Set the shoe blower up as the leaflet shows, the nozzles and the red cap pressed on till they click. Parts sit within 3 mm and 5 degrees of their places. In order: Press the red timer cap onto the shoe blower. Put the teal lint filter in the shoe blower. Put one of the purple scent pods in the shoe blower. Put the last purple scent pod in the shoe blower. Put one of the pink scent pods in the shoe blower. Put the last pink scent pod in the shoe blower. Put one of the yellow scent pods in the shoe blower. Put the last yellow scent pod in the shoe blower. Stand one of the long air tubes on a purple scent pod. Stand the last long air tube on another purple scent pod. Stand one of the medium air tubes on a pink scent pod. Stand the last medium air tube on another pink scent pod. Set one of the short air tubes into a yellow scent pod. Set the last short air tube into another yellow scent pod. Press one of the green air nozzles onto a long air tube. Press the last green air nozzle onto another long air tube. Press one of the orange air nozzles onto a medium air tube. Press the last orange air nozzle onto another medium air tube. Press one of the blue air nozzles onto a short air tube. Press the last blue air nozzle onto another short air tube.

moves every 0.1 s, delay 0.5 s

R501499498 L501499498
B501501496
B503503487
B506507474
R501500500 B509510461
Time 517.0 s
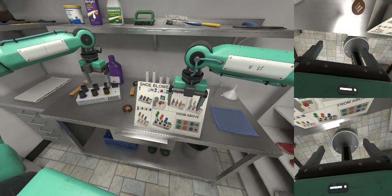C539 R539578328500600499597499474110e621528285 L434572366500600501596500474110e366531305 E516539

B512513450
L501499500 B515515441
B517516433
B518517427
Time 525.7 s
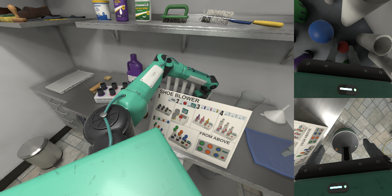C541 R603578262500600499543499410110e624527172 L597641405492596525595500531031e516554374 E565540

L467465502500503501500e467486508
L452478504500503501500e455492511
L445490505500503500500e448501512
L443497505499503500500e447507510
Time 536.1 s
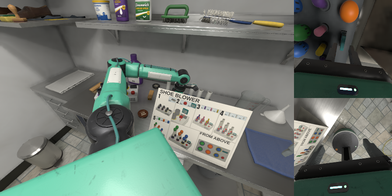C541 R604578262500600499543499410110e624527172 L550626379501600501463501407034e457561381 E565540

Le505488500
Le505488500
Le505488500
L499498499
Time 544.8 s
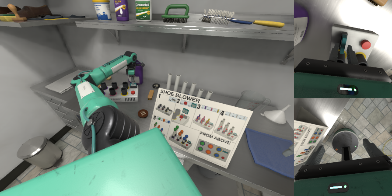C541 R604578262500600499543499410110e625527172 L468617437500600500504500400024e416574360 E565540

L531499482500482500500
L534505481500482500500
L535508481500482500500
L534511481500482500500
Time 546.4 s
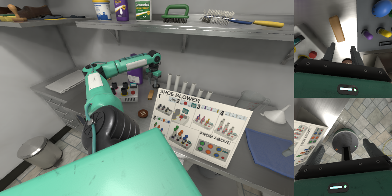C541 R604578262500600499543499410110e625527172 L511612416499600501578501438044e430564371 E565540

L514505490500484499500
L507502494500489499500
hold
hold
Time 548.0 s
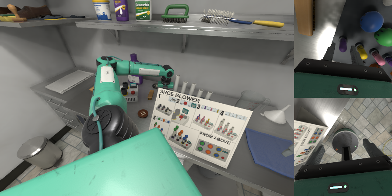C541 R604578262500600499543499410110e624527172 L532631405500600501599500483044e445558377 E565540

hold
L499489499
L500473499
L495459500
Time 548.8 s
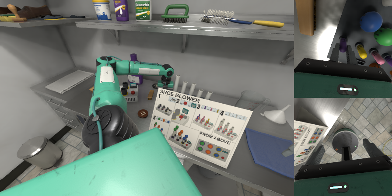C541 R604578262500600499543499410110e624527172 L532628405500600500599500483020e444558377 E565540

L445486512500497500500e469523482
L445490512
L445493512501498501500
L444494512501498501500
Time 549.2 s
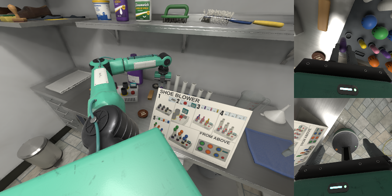C541 R604578262500600499543499410110e624527172 L523611407500600501599500485020e437559375 E565540

L445494512500497501500e476507481
L444494512e475494481
L444493512500498500500e475484481
L445493512500497500500e476482480
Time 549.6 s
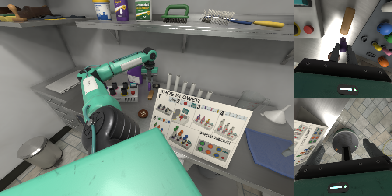C541 R604578262500600499543499410110e625527172 L500606412501600500599499488020e423569366 E565540

L445493512e478479480
L445493512501498501500e483484484
L444493513501497501500e486493485
L444495512500497500500e488489487
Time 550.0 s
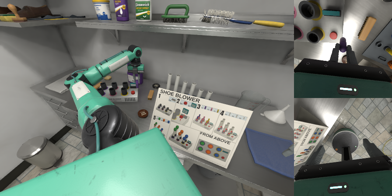C541 R604578262500600499543499410110e625527172 L476603418500600500600500492020e412572357 E565540

L444496512500498500500e490486489
L444497512501498500500e492493490
L444499512501498501500e495499493
L445501512501497501500
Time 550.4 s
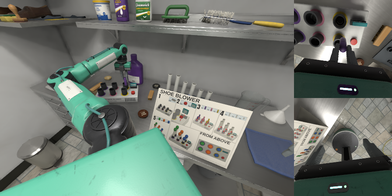C541 R604578262500600499543499410110e625527172 L452601424500600501600500495020e402564349 E565540

L447503512
L454503510500498501500
L464503507500497501500
L477502504
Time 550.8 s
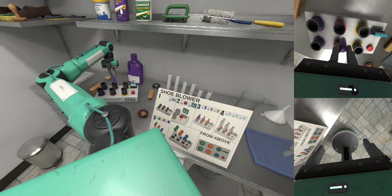C541 R604578262500600499543499410110e625527172 L428600429500600500600500499020e397561343 E565540

L490500501
hold
hold
hold
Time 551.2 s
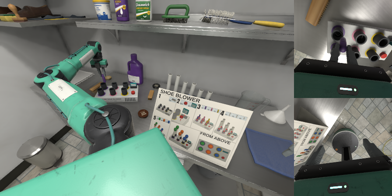C541 R604578262500600499543499410110e625527172 L407602434500600500600500503020e397560342 E565540

L500511498500500499500
L500522497
L500525497
L500522498
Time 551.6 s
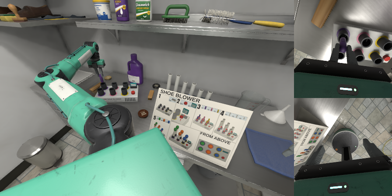C541 R604578262500600499543499410110e625527172 L403602435499600500600501504020e397560343 E565540

L500518498
L499513498
L499511498
L499509499
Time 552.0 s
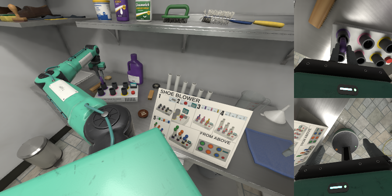C541 R604578262500600499543499410110e625527172 L403610434500600500600500504020e397562342 E565540

L499505499
hold
hold
L500499498500500500514
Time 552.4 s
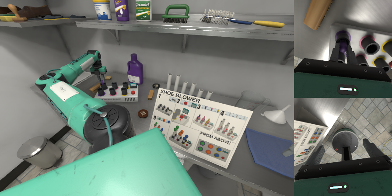C541 R604578262500600499543499410110e625527172 L403616434500600500600500504020e396564342 E565540

hold
hold
L499499499
L499490499
L500473499
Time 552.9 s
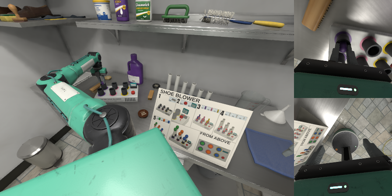C541 R604578262500600499543499410110e625527172 L403618435500600500600500504020e396564342 E565540

L508462496500500500510
L521461492500501500500e501493503
L535470489
L546483486500502500500
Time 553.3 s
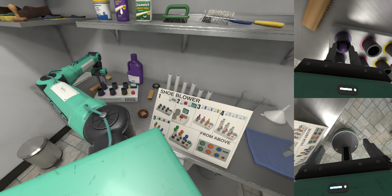C541 R604578262500600499543499410110e625527172 L403619434500600500600500504034e396564342 E565540

L552494484
L554501483499502499500
L554505483499502499500
L554506483500502499500e507505509
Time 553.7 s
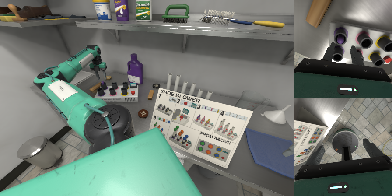C541 R604578262500600499543499410110e625527172 L407605433500600500600500503044e396561342 E565540

L554506483500502500500e508504510
L554506482500502500500e510504512
L554506482
L554506483500502499500
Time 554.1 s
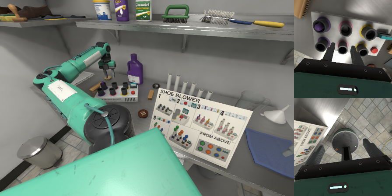C541 R604578262500600499543499410110e625527172 L428602428500600500600500501044e396561342 E565540

L553507483
L553506483500502499500
L553506483e524500523
L553506483500502500500e525501523
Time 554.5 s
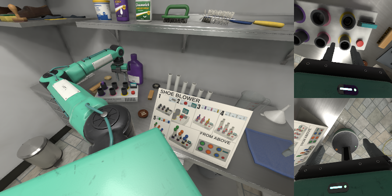C541 R604578262500600499543499410110e625527172 L452605421499600500600501498044e399563346 E565540

L553506483500502500500
L553506483500502499500
L554506483500502499500
L553506484
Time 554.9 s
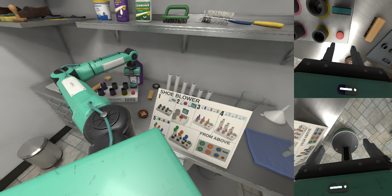C541 R604578262500600499543499410110e625527172 L475608415500600501600500495044e406562353 E565540

L553506483500502500500
L553506483
L553506483500502500500
L553506484500502499500
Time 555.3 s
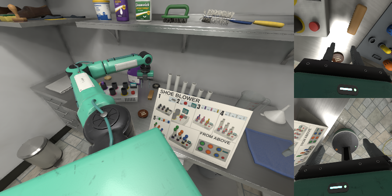C541 R604578262500600499543499410110e625527172 L498611408500600501600500493044e417561363 E565540

L553505484500502499500
L553505483
Re500501502 L553506483501502500500e552498512
L553506483e553497509
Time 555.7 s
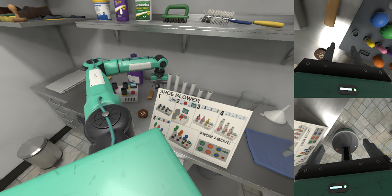C541 R604578262500600499543499410110e625527172 L521614402500600501600501490044e433559373 E565540

L552505484500502499500
L551506484500502499500
L545505486
L534503488501502500500
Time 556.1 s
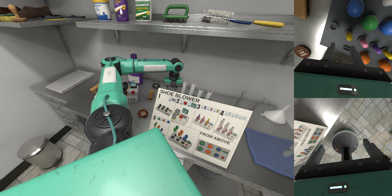C541 R604578262500600499543499410110e625527172 L544617395500600500599500488044e453559380 E565540

L521501492
L508499496500501499500
hold
hold
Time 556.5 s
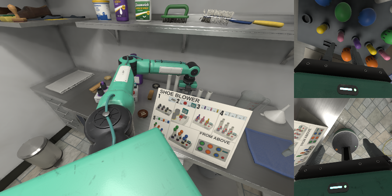C541 R604578262500600499543499410110e624527172 L567620389500600501599500485044e475559382 E565540

hold
L500509499
L501519500
L500522500e506504500
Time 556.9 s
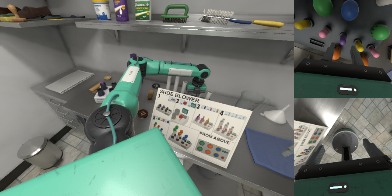C541 R603578262500600499543499410110e624527172 L578621386500600501599500483044e485560382 E565540

L499517500
L499508499
hold
hold
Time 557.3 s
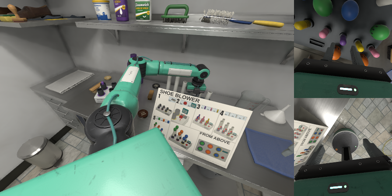C541 R604578262500600499543499410110e624527172 L578623386500600501598500483044e485560382 E565540

hold
L500499499500500500460
L500499499500500500460
L499499499500500500464
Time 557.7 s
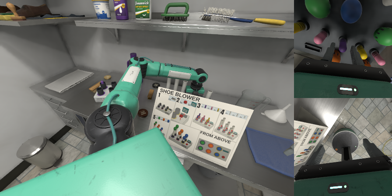C541 R604576262500600499543499410110e624526172 L578629387500600501598500483044e485560382 E565540

hold
L499496498
L500482498
L499465499
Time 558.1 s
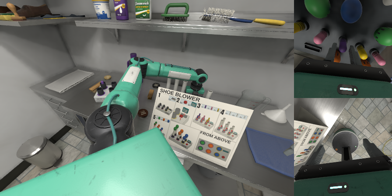C541 R604576262500600499543499410110e624526172 L578629387500600501598500483025e486560382 E565540

L492453500500499500500
L482451501
L468459504500498500500
L456470506
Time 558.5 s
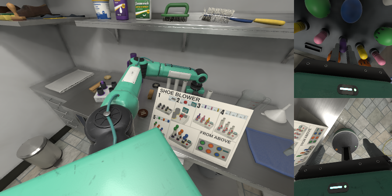C541 R604576262500600499543499410110e624526172 L578628387500600501598500483020e485560382 E565540

L448482507500498501500e456498498
L446490507500498501500e453499495
L445494507
L444497507500498500500
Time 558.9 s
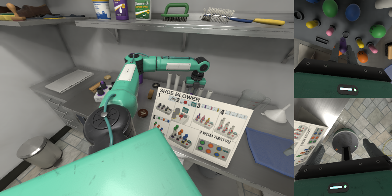C541 R603576262500600499543499410110e624526172 L573610388501600501599499484020e481556382 E565540

L445497508
L445498508500498501500
L445498507500498501500
L444498507
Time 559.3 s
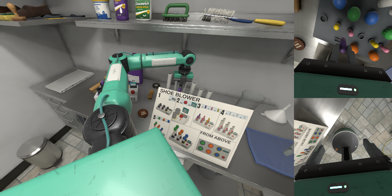C541 R604576262500600499543499410110e624526172 L551603391501600501599500487020e461555381 E565540

L444497508500498500500
L444497508e462510476
L444497508500498500500e463512474
L445498507
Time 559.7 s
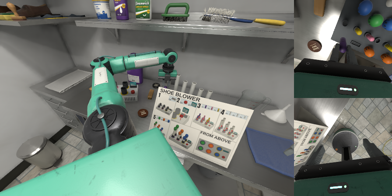C541 R604576262500600499543499410110e624526172 L527603395500600501599500490020e439558375 E565540

L445498507500498501500
L445498508500498501500
L445498508500498500500e471498471
L445498507500498500500e472493470
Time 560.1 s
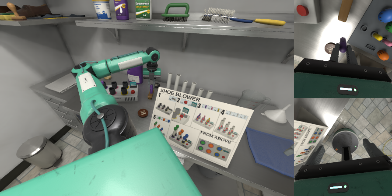C541 R604576262500600499543499410110e624526172 L503602398501600501600499492020e420562365 E565540

L444497507e475485471
L445497508500498501500
L445498508
L445498508501498500500
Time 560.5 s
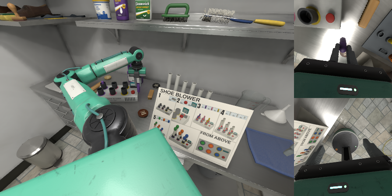C541 R604577262500600499543499410110e625526172 L480602402500600501600500495020e406566353 E565540

L444498508501498500500e487502478
L444498508e489501481
L445499508500498500500e492500485
L445498508e493501486
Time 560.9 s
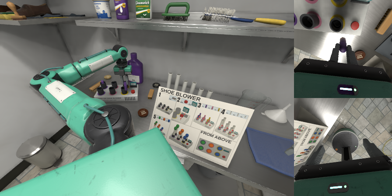C541 R604575262500600499543499410110e625526172 L456600406500600500600500497020e395561340 E565540

L447497508501498501500
L449499506501498501500
L459499505500498501500
L470499503
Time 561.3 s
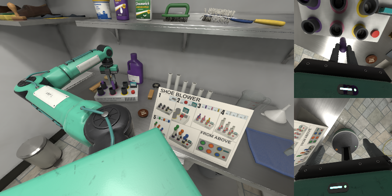C541 R604576262500600499543499410110e625526172 L432601409500600500600500500020e389561330 E565540

L485498502500499500500
L495498500
hold
hold
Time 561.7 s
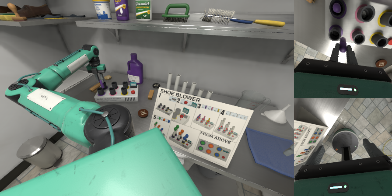C541 R604577263500600499543499410110e625527172 L408601413500600500600500503020e386561324 E565540

hold
L499510498
L499521498501500499500
L500525499
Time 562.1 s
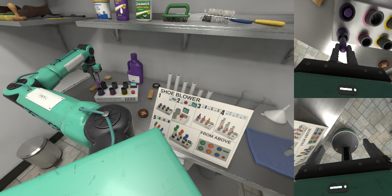C541 R604577262500600499543499410110e625527172 L404601414500600500600500504020e386561324 E565540

L500523499e500511499
L499518498e500510499
L499513498e500507499
L500511498e501505502
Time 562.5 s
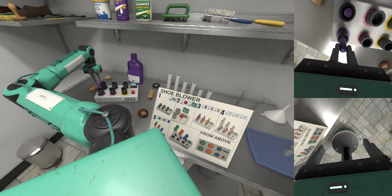C541 R604577262500600499543499410110e625527172 L404605414500600500600500504020e386561324 E565540

L500510499
L499505499
hold
hold
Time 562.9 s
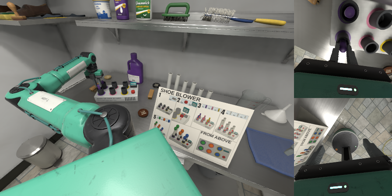C541 R604576262500600499543499410110e625526172 L404613413501600501600499504020e385565322 E565540

L499499498500500500514
hold
hold
L500499499
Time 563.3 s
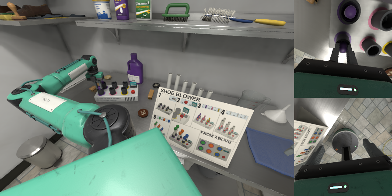C541 R604576263500600499543499410110e625526172 L404617414501600501600499504020e385566322 E565540

L500490499
L500475499
L506463498500500500510
L519459496500501500500
L533466494500502500500
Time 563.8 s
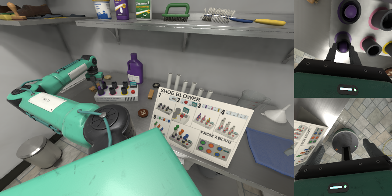C541 R604576263500600499543499410110e625526172 L404617413501600501600499504034e385566322 E565540

L545478493500502500500
L551488492500502500500e506486512
Re500498501 L553495491500502500500e507486513
L554499490500502500500e509494517
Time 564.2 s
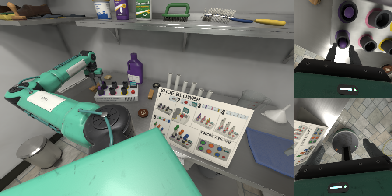C541 R604576262500600499543499410110e625526172 L406606413501600501600499504044e386561323 E565540

L554501490500502499500
L554501491500502499500
L554502491
L554501492500502500500
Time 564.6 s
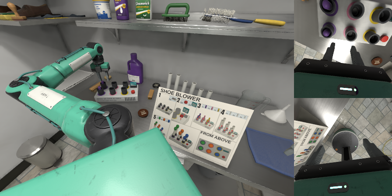C541 R604577263500600499543499410110e625527172 L423598411500600501600500501044e387558326 E565540

L554500491e520501528
L553501491500502499500e522505529
L553501491499502499500
L553501491500502500500
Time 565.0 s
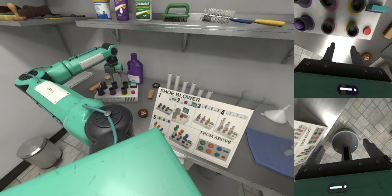C541 R604577263500600499543499410110e625526172 L446599408500600501600500498044e391557334 E565540

L553502491500502500500
L554501491500502500500
L554501491500502500500
L553501491500502499500
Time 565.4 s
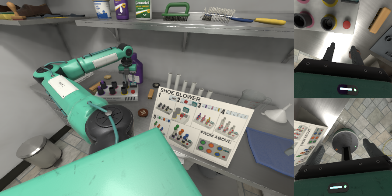C541 R604576262500600499543499410110e624526172 L469599405500600501600500496044e399556345 E565540

L553501491500502499500
L553502491500502500500
L553504491501502500500
L553507491501502500500
